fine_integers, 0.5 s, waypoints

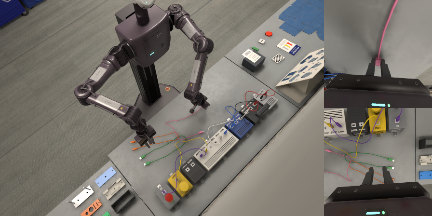R 514 -410 212, 25 0 -97, 0 -100 0, 26. L 492 74 23, -1 39 -92, -100 -2 0, 15. Base. Camera 946 -539 1438, -40 24 -88, 67 74 -10
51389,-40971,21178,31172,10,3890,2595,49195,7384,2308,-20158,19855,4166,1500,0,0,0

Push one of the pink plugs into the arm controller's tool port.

51377,-40929,21254,31165,13,4034,2594,47585,4260,14039,-23902,19106,324,0,-9,9,2
